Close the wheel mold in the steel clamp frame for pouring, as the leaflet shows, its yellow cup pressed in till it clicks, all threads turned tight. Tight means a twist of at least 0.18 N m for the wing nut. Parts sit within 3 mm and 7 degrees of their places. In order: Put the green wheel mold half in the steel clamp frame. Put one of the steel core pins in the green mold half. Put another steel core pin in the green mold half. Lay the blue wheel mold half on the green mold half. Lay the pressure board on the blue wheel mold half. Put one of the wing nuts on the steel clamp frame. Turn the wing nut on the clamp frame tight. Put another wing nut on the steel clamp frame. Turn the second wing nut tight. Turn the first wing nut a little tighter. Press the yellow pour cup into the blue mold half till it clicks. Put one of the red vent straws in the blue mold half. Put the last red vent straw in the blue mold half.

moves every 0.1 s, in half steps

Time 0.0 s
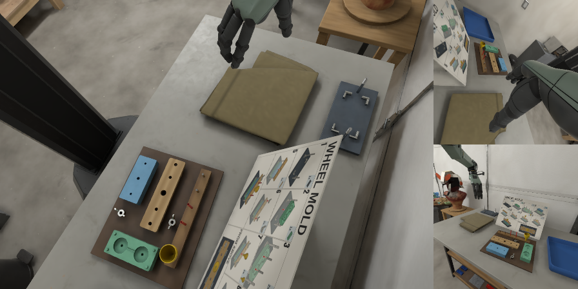C566 R510611357501600500414500449115t519487648i527625649m505626650r484626645e452528373

hold
Rm500498500
Ri497500500m500477498r500488501
Ri495500500m501448482r500451492
Ri493500499m502437455r502430465
Rm502455450r503442438
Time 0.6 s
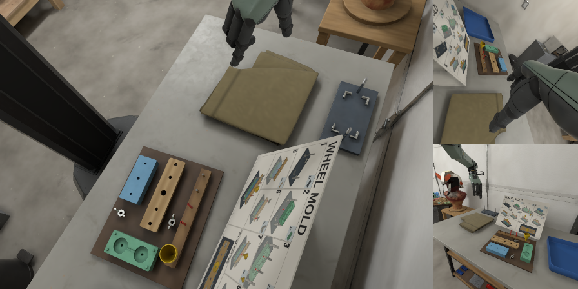C566 R510611357501600500414500449086t519487647i521622649m506562617r484561622e452528373

Rm502482466r503474446
hold
Rm500499493
Ri500501500m500499494
R506510501502498498500t500503501i500497500
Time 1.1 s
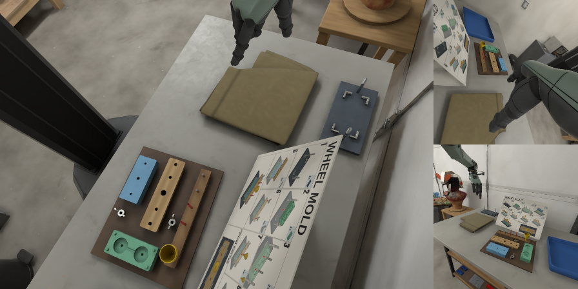C566 R511611357501600500414501449081t520487648i520621650m508552590r486548580e452528373

R516524501505494493500t500507501i500493500
R522532500504492491500t500510501i500491500e489554498
R520526500504492491500t500511500i500491500e484576499
R514524499503492493500t500510500i500490500e482568499
R512522498502492491500t500510500i500490500e489550498
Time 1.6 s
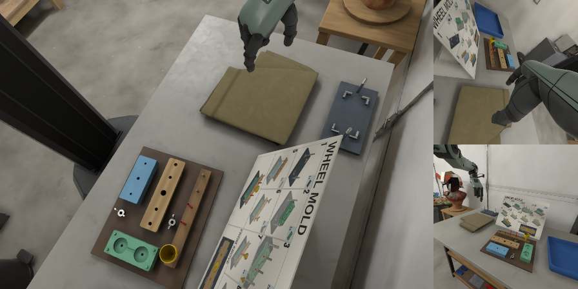C566 R516618357508600504418509443057t520503649i520605650m508552589r486548580e449543373

R512522500502494491500t500510500i500495500e489532498
R514522499504494491500t500504500i500496500
R514524497504492491500t500504500
R513530494504490489500i500497500r500501499
R513534492506488487500t500515499i501486499m500500498r500501497
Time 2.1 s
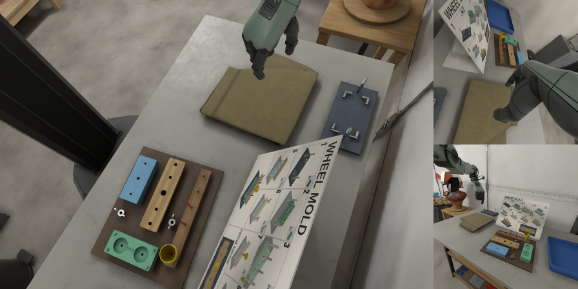C566 R520625356516598509425518437045t520511649i520599650m508552589r486548580e446553372

R512536490505486485500t500501500i499500500m500501500r501500500
R507534484505484483500t500499500r500500501
R498532478503484483500i499507500
R495528474503484483500t500498500m500500501
R488524470503484481500
